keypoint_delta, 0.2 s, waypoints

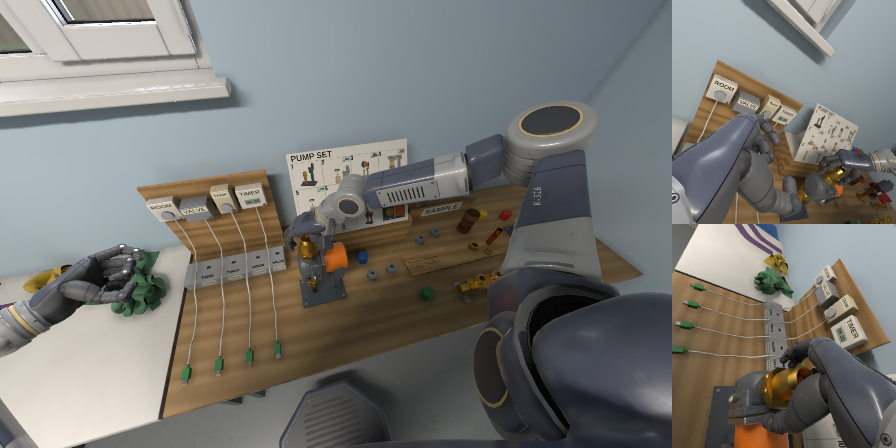R -78 513 356, 1 100 0, -97 1 25, 73, tips 14 3 124, 24 91 126, 6 91 125, -10 40 66, -22 39 60. L -374 388 218, 90 30 31, 33 0 -94, 30, tips 16 -16 107, 16 -78 107, 6 -44 74, -10 -40 66, -22 -39 59. Base. Head -14 49. Camera 787, 0 75 66, 100 0 0

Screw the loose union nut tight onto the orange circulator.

R500501499508499522493499479t500500500i500500500r500500500l500500500 L500500500502499496499499505t500500500i500500500m500500500r500500500l500500500 B500500500
